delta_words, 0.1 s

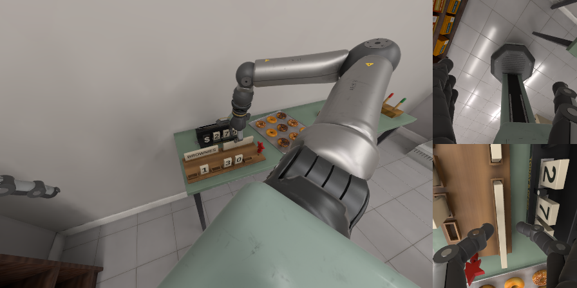R 86 488 517, -5 99 11, -37 -12 92, 29, tips 0 -24 145, 23 103 129, 0 23 146, -23 101 131. L -335 229 54, 0 100 0, 67 0 74, 126, tips 0 76 145, 23 -74 147, 0 -74 147, -23 -74 147. Base. Head -48 46. Camera 579, 0 72 69, 100 0 0

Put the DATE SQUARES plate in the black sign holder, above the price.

R down 1 near 1 cw 1 open 1t500500500i500500500m500500500r500503497 L right 0 tipaway 0 B500500500 E501500
